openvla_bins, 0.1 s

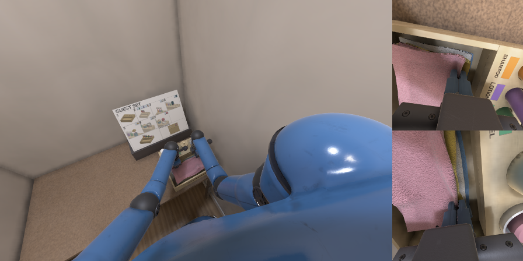R 7 175 962, 0 63 77, -49 -67 55, 7. L -133 237 912, 0 63 77, -49 -67 55, 4. Base. Camera 911, 0 -63 -77

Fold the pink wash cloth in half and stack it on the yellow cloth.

128 128 128 128 128 128 57 128 128 128 128 128 128 62 128 128 128
